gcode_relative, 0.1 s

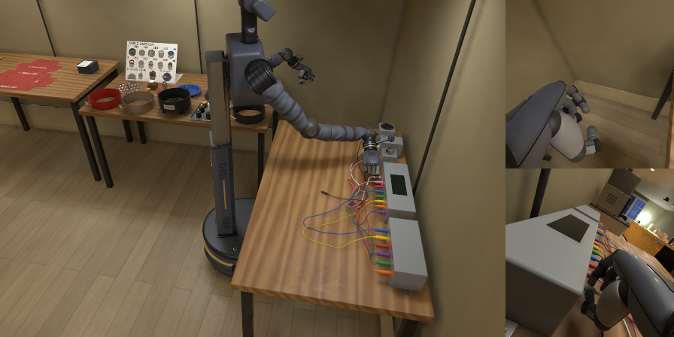R 584 -415 883, 7 -42 -91, -33 -87 37, 0, tips 17 36 106, 19 55 109, 6 45 63, -10 43 56, -22 42 51. L 440 351 1024, 14 -31 -94, -91 -42 0, 12, tips 17 -27 107, 17 -66 108, 6 -44 74, -10 -40 66, -21 -39 60. Base. Camera -182 -1757 2032, 11 79 -60, 99 -14 -1

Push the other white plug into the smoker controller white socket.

T1 G91 G1 X1.8 Y-0.9 Z0.0 A0.0 B0.0 C0.0 S0.6
